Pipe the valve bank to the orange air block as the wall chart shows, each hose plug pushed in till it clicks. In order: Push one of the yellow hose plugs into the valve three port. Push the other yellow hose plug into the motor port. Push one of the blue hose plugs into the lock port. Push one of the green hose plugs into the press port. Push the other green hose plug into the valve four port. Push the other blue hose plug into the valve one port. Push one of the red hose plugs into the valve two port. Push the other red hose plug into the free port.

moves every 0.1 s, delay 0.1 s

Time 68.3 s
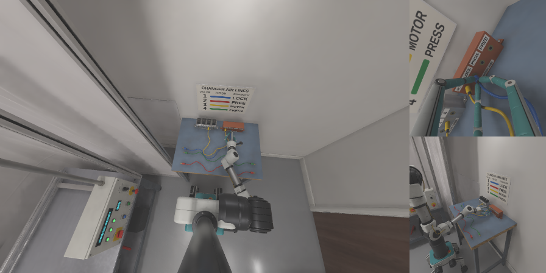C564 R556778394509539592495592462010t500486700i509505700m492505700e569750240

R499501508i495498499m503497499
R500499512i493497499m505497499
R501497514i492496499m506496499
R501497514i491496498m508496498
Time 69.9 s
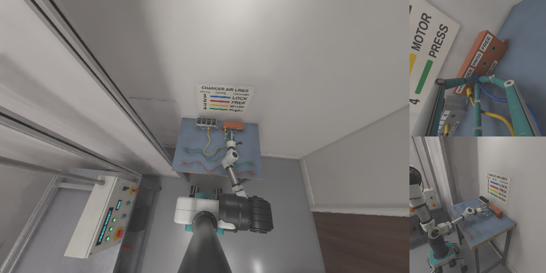C564 R556778399509532594496595468010t500486700i510505701m491504701e564751243

R499497494
R499497495i497504496m501504496
Ri501511497m498509497
Ri503516497m496513497
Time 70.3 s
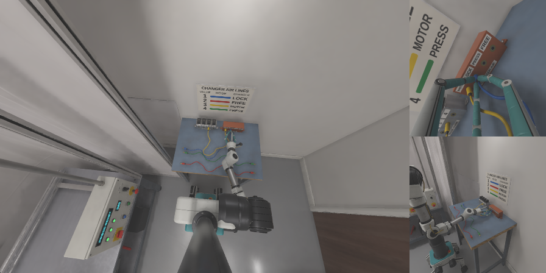C564 R556778395509532594496595469009t500486700i509501702m491502701e562751238

Ri499512496m499509497
Ri498499499m501499500
Ri497491501m502495502
Rt500496500i506495502m493499502
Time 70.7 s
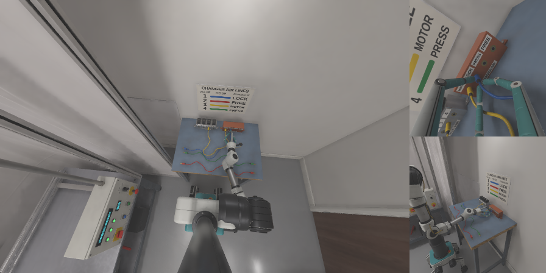C564 R556778395509531595496595469017t500486700i509515697m491510697e562751238

Ri507498501m493500501
hold
hold
R498499499
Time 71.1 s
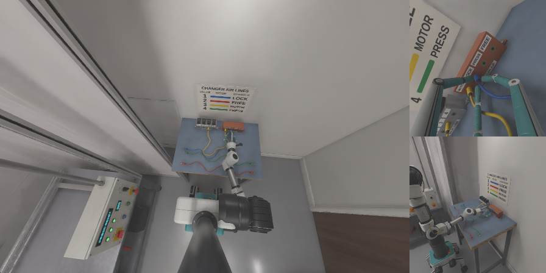C564 R557778395509531595496595469021t500482700i515509699m486508699e562751238

hold
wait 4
R499490498498501500500
R499481495496503500500
R501469489493508501500
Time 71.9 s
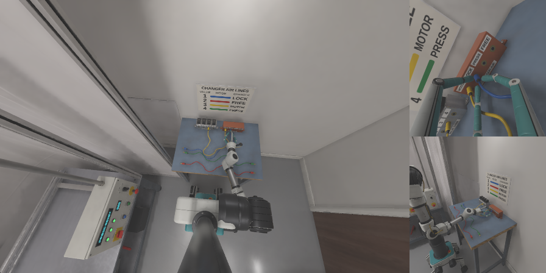C564 R557777395509532594496595468022t500482700i516509699m486508699e563751238

R502464483490513501500
R503465479489518502500
R504471477490520502500e470504507
R506479476492522502500
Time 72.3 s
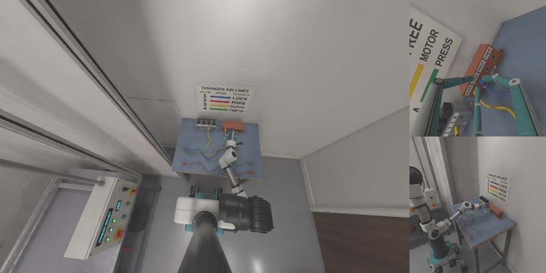C564 R558767389522542588489591460023t500482700i516509699m485509699e566751240

R508484475493523502500
R510489473494523502500
R510491473495523502500
R511494471496523502500
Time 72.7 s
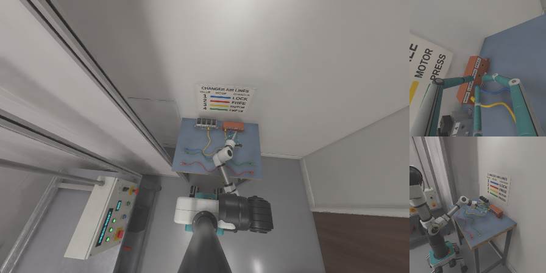C564 R563763380541549576476587457023t500482700i516509699m485509699e553752241

R511495471496524502500
R512497470497524502500
R512497470497524502500
R512498469498523503500
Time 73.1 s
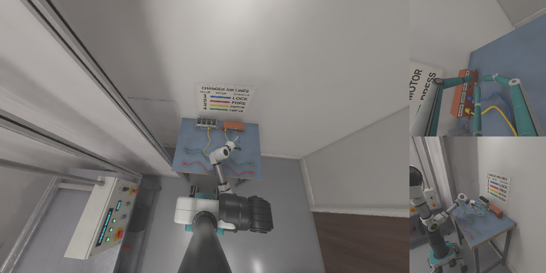C564 R569762370558554561463584461023t500482700i516509699m485509699e542752242

R512499468498523503500
R513500468498523503500
R513501468497523503500
R514501468498523503500e490498511
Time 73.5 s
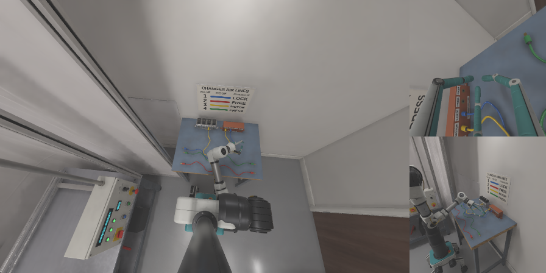C564 R574762358570557543451582471023t500482700i516509699m485509699e533751243

R515502468498524503500e497499512
R515503469499524502500
R516504469498524503500
R515507469499523503500e493498510
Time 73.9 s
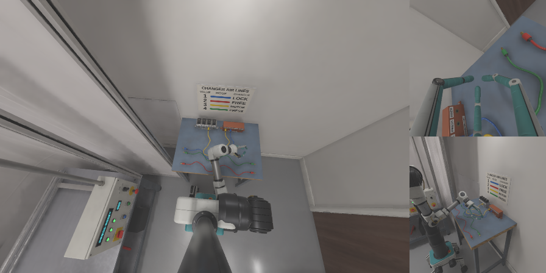C564 R580763346577560522442580484023t500482700i516509699m485509699e530750246

R516508469499523504500e498498510
R517515469500523504500
R518522470500523504500
R517529474500520504500
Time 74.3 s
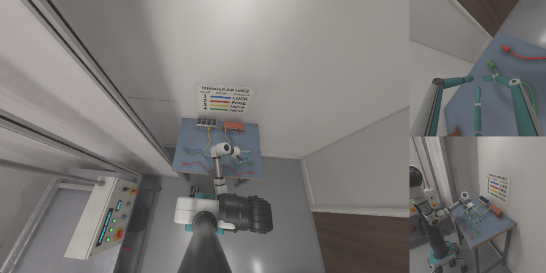C564 R586767335577564501436577500023t500482700i516509699m485509699e529750249

R515532479500516503500
R512528486
R507521492500505501500
R503511496
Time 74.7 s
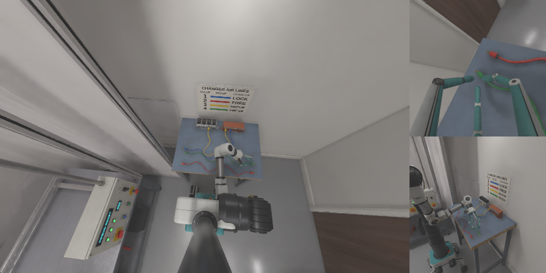C564 R591778328574566488435575511023t500482700i516509699m485509699e528749250

hold
hold
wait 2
R501501498m501500500
R504503498t500511496i487492495m514492495
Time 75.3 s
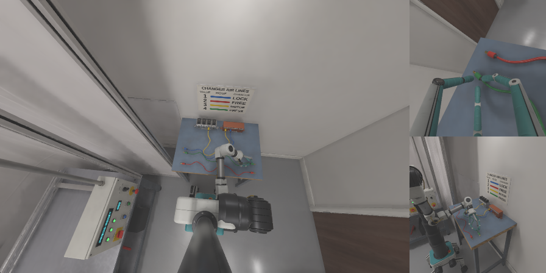C564 R591780327573567487434575512023t500482700i516509699m485509699e528749249

R507506496t500502500i498499500m502499500
R508509496500499501500t500506498i492496497m508496497
R508511496t500518493i478488490m522488490
R506511497t500502500i497499500m503498500
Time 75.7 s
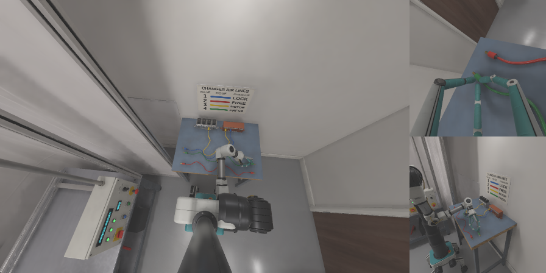C564 R593782326573567487434574511010t500487698i510505698m491505698e529750248

R504508498500500500500t500493504i507505504m492505504
R502505499
R501504499m492507503
Rt500499500m498502501
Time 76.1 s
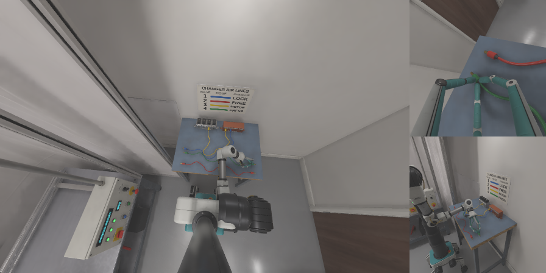C564 R595785326573567487434574511012t500487700i510506699m490505699e531750247

hold
hold
Ri493496501m507497500
Ri490494501m510495500
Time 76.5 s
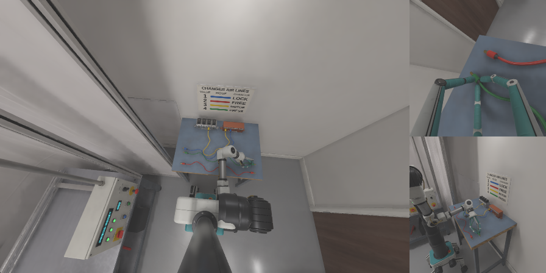C564 R595786326573567487434574511014t500486700i511507699m488506700e531750247

Ri487492500m510495499
Ri487494498m510496498
Ri488496495m511498496
Ri493501495m514501494
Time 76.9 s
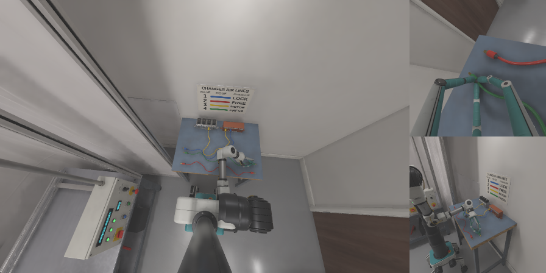C564 R595786326573567487434574511008t500486700i507502702m490502702e531750247

Ri499506496m513505494
Ri500509496m512507494
Ri497508496m512505494
hold
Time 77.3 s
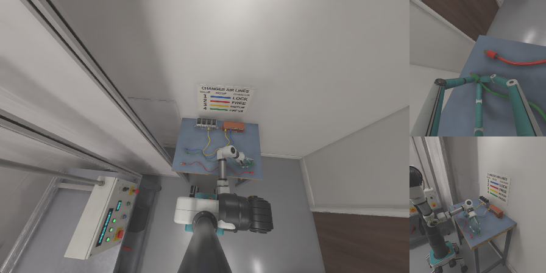C564 R595786326573567487434574511013t500486700i512507699m495508698e531750247

hold
Ri492493502m495493503
Ri491491503m493487504
Ri492490502m494482503
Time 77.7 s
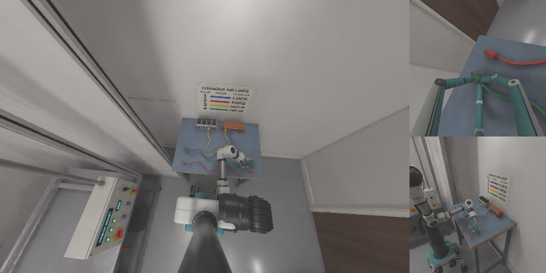C564 R595786326573567487434574511012t500486700i511506700m492506699e531750247

Ri490491500m498487501
Ri494496499m504498500
R499498499i501503499m505509499
R499495499i506509498m506516498
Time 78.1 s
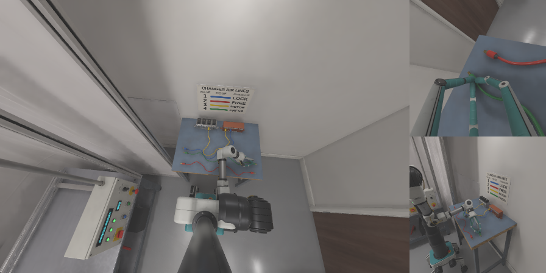C564 R595786326573567487434574511008t500486700i502497701m488492701e531750247

R499491499i507512498m505521497
R499485500i507512497m504521496
R499480501i507509498m503518496
R499474503i501500500m501504499
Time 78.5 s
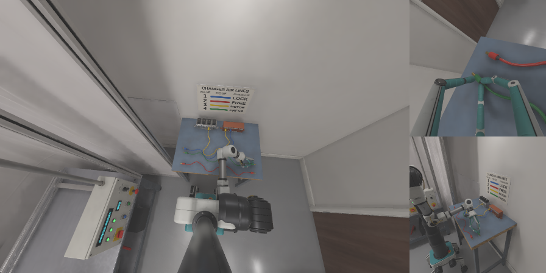C564 R595783326573567487434574511018t500486700i510511698m495516697e531750248

R499472504i497494502m498489502
R499475504i495492502m497485503
R499481503m498489502
R499488501i498497500m499495501
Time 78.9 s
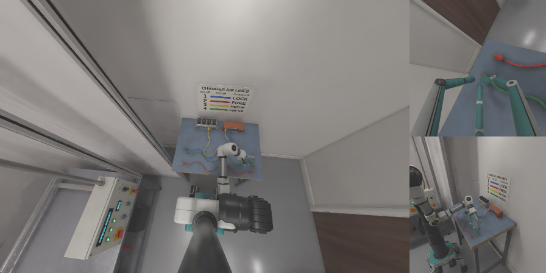C564 R595775327573567488433574511011t500486700i509506699m493508699e530750250

hold
hold
hold
R499505499t500501500i503502500m497502500
R497510499t500497500i507504500m493504500
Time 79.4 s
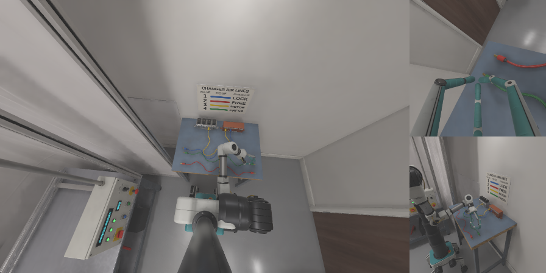C564 R595773328573567487434574511009t500486700i508504699m492505699e530750252

R490515496500499499500
R483515494
R483514493
R489511495
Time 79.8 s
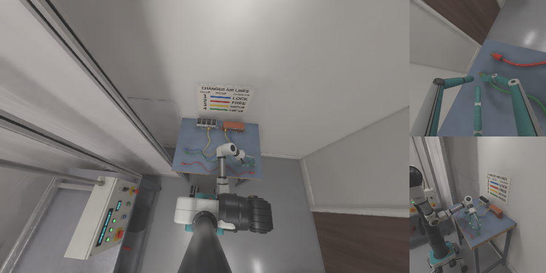C564 R593777327573567488434574510021t500483700i514508699m486509699e529750249

R495507498
hold
hold
R499499499
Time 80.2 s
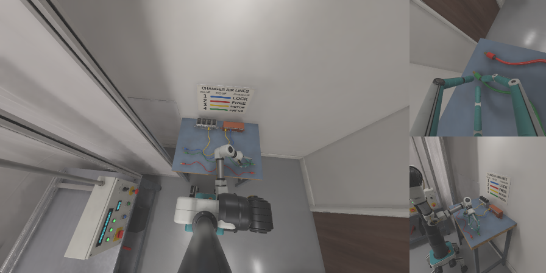C564 R591780326574567488434575510021t500483700i515508699m485509699e528750247

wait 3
R501500498t500503500i498499500m502498500
R503502498t500505498i495497498m505497498
R506506497t500516494i481489492m519489492
R507509497t500502500i498499500m502499500
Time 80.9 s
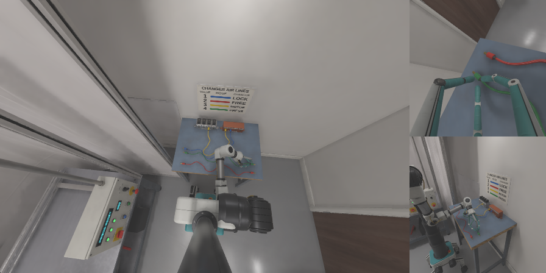C564 R591781326574567488434575510016t500486699i513507699m487507699e528750247

R507511497t500508498i490494497m510494497
R506510498t500493503i507504504m493504504
R504508498
R502505499t500494502
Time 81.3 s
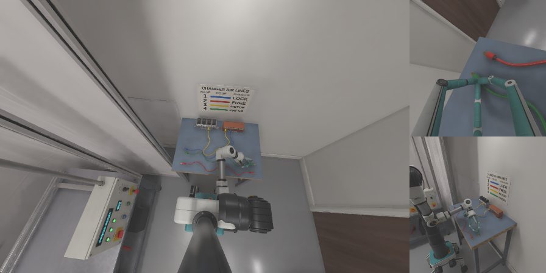C564 R594784325574567488434575510001t500492697i506503697m494503697e530750246

hold
R499500499
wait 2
Ri496498500m504498500
hold
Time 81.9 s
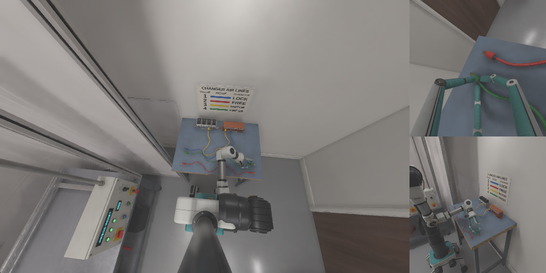C564 R594786325574567488434575510014t500486699i512506700m488506700e530750246

hold
Ri497499499m504499499
Ri495498498m505498498
Ri493498498m507498498
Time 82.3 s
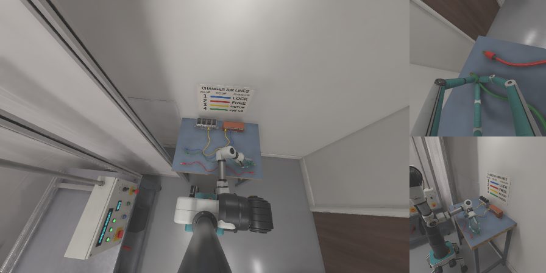C564 R594786325574567488434575510011t500486699i510505700m491505700e530750246

Ri491498497m509497497
Ri490498497m510498497
Ri489498497m511498497
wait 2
R499496499
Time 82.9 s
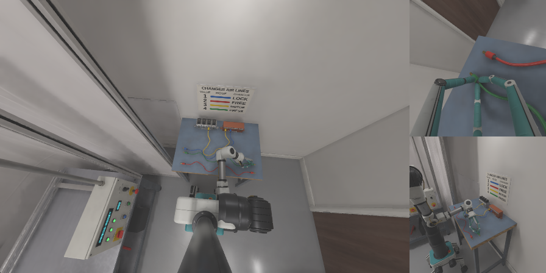C564 R594786325574567488434575510009t500486699i509504700m491504700e530750246

R499492499
R499486500
R499480501
R499475502
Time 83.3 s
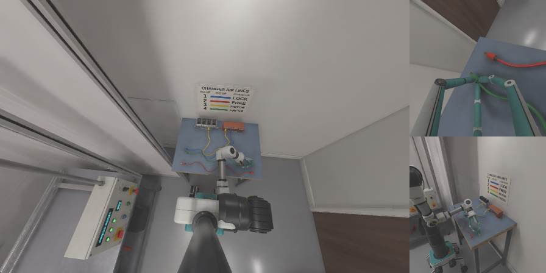C564 R594783325574567488434574510009t500486699i509504700m491504700e530750246

R500472503
R500474504
R500478504
R499486502500500500500
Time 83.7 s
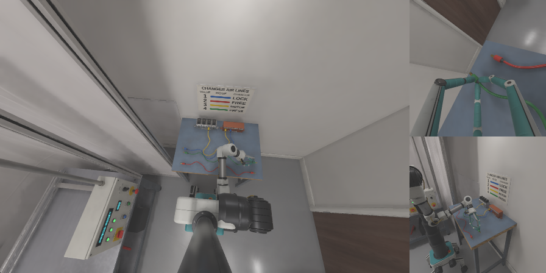C564 R595775327573567488434574510009t500486699i509504700m491504700e530750249

hold
hold
hold
hold
R499497502500497500500
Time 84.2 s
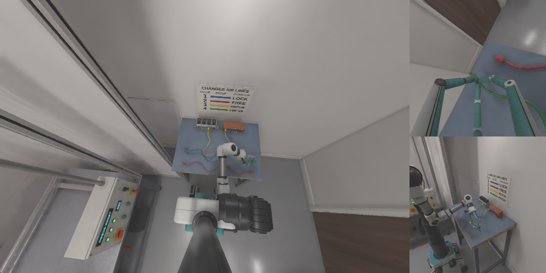C564 R594773327573567488434574510009t500486699i509504700m491504700e530750250

R498494506500494500500
R496489512500488500500
R494485517501482500500
R493483520501478499500
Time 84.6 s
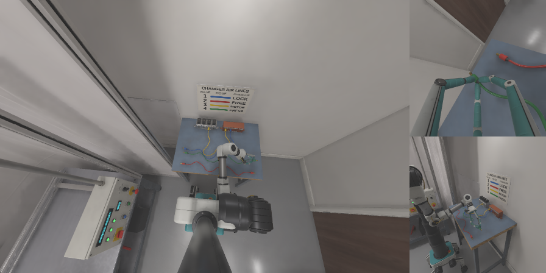C564 R594771330574567494433574505009t500486699i509504700m491504700e531750250

R492484521500477499500
R491485521500477499500
R490486522500477500500
R490487521501477500500
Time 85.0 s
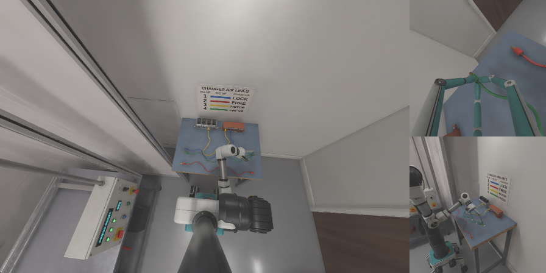C564 R592766339573567514435575488009t500486699i509504700m491504700e535751246

R488489520500477500500
R488490519500477500500
R486491519500477500500
R486492518501477500500
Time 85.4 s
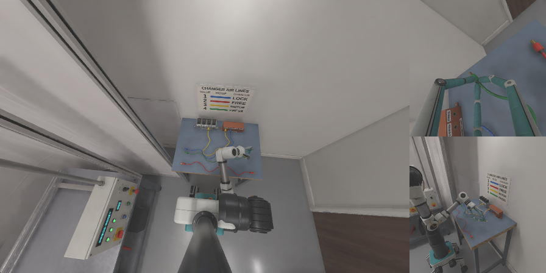C564 R588763347567567532440574471009t500486699i509504700m491504700e540752243

R484494517501477500500
R484496517500477500500
R483497517500477500500
R482498517500477500500
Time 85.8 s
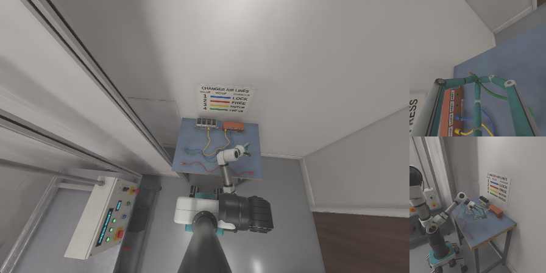C564 R582761355556567549450574456009t500486699i509504700m491504700e546752239

R483499517500476500500
R483500517500476500500e527499493
R484501518500476500500
R484503519500477500500
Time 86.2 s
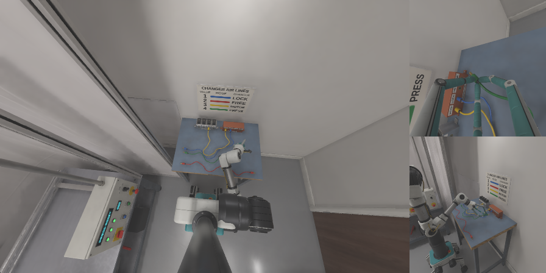C564 R576762362541567562463574444009t500486699i509504700m491504700e555752237

R485505520500477500500
R487510521500477501500
R489516523500477501500
R492523529500479501500e534492509
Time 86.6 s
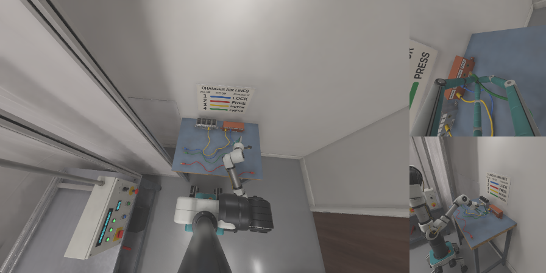C564 R570764369524567570479574436009t500486699i509504700m491504700e565751237

R494528536499481500500e529493517
R497529539499486500500e519494524
R499526536500491500500
R500518527
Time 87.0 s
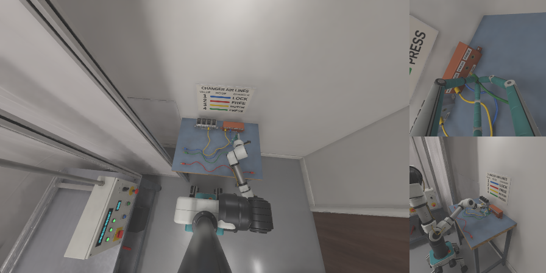C564 R567774381509568573492573432009t500486699i509504700m491504700e574749242

R500511518
R499505509
hold
hold
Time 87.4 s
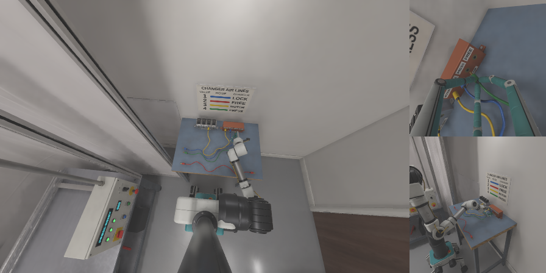C564 R567778388507568573494574433009t500486699i509504700m491504700e575748247

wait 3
R500499501500498500500
R501499503500497500500e516495504
R501499505500497500500e522493506
R501499506500497500500e522492507
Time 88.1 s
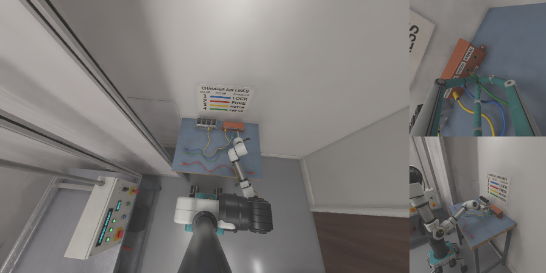C564 R567778388506568573495574433009t500486699i509504700m491504700e577747248

R500499506e515494507
R500498505e509496506
R499499505
R499498504
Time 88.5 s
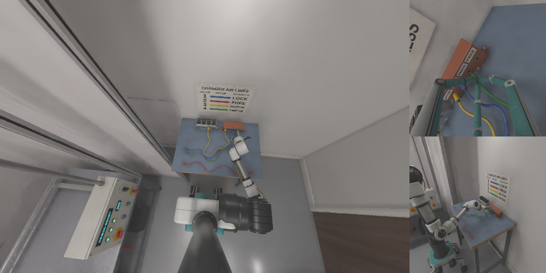C564 R568778390504568573496574432009t500486699i509504700m491504700e582745250

R500498504
R499499504501500500500
R499499502504501500500
R499500500508501499500
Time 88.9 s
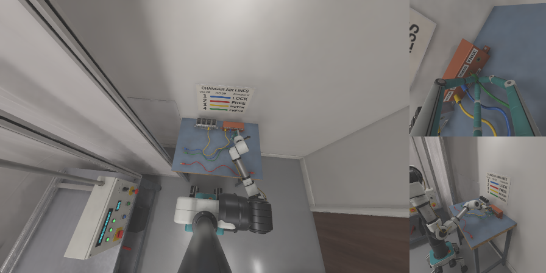C564 R568778392504568574496574432009t500486699i509504700m491504700e582745251

R499501498513501499500
R499502498516502499500
R499503498517502499500
R498502498517502499500
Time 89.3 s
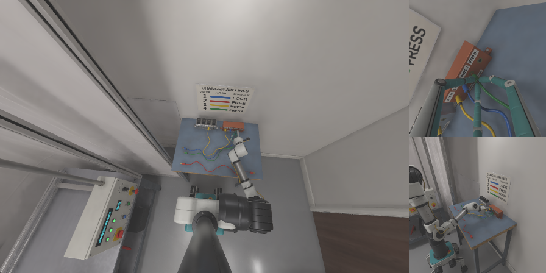C564 R568778393505559581496581441010t500486699i509505700m491505700e579747246

R498502499517502498500
R498502499517502498500e455510480
R499502500516501498500
R499502501513501499500i498499499m502499499
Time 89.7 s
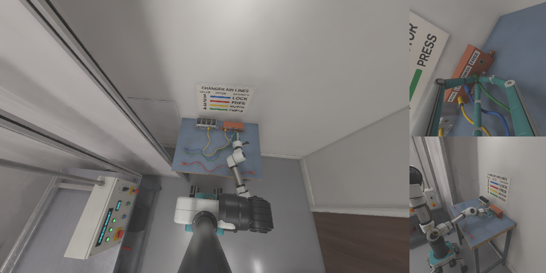C564 R568778393508543590496590458010t500486699i508505700m491505700e568750238

R499501505509501499500i498498498m503498498
R500500508i496497498m504498497
R500498511i495496498m506497497
R501497513501500500500i493496499m507496498
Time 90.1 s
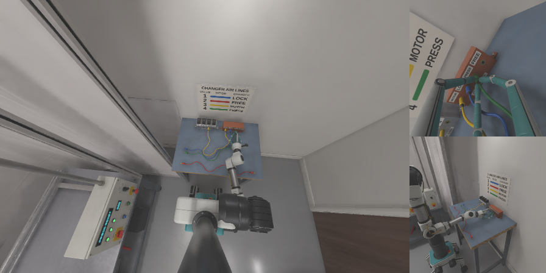C564 R568779394509532594497595468010t500486699i509505699m491505699e557752236

R501496514i492496499m509496499
R501496514
R501496516i497499501m502499502
R501496517i496498500m503498501
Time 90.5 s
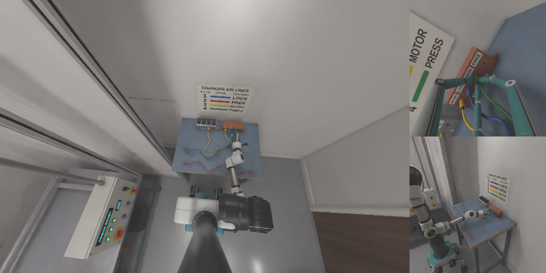C564 R568778397509532594497595468011t500486699i509505700m491506699e558752239

R501497515i494497499m504496500
R501497515i492495499m506494500
R501497515i491492498m508491499
Ri489491498m509490499
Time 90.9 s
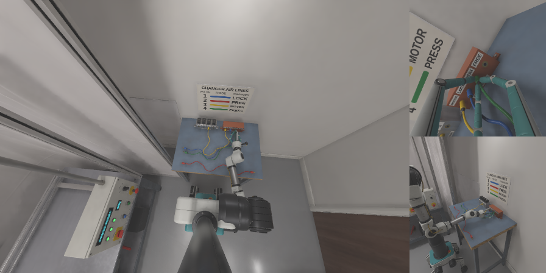C564 R568778398509532594497595468012t500486699i509506700m491507700e559752241

hold
R501496514
R500497507
R499498500
